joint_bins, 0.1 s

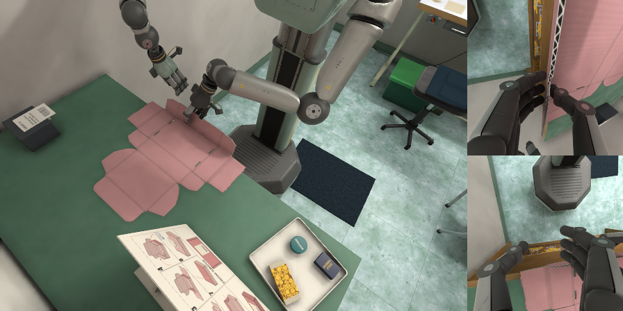R joints 80 60 -107 112 -70 1 51, 363 -285 851, -24 14 -96, 3 99 13, 50, tips 0 -36 145, 23 32 146, 0 32 146, -23 32 146. L joints 34 6 -74 95 -48 -72 -57, 423 -147 808, 41 -24 -88, 90 0 43, 3, tips 0 12 145, 23 -6 148, 0 -8 146, -23 -7 146. Torso joints 795. Base. Camera 867 364 1577, -46 -30 -84, -63 78 7

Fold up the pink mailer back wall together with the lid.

125 127 127 126 130 126 127 106 128 128 128 128 128 128 128 128 128 128 128 128 128 128 128 128 128 128 128 0 128 123 126 128 131 127 128 126 127 128 129 128 128 128 128 128
